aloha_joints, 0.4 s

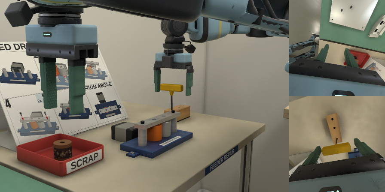R joints 118 37 -95 89 94 -87 145, 553 -205 107, 0 0 -100, -100 5 0, 106. L joints 134 72 -100 112 -81 96 -54, 434 390 181, 1 0 -100, 100 -6 1, 50. Torso joints 434. Base. Camera 55 748 289, 53 -83 -19, -84 -54 0
[2.341, 1.263, -1.744, 1.950, -1.414, 1.680, -0.944, 0.46, 2.056, 0.644, -1.658, 1.551, 1.633, -1.526, 2.528, 0.97, 0.434, 0.000, 0.000, 0.000]

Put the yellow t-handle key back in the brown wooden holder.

[2.341, 1.263, -1.744, 1.950, -1.414, 1.679, -0.944, 0.46, 2.151, 0.633, -1.586, 1.521, 1.705, -1.658, 2.518, 0.97, 0.434, 0.000, 0.000, 0.000]
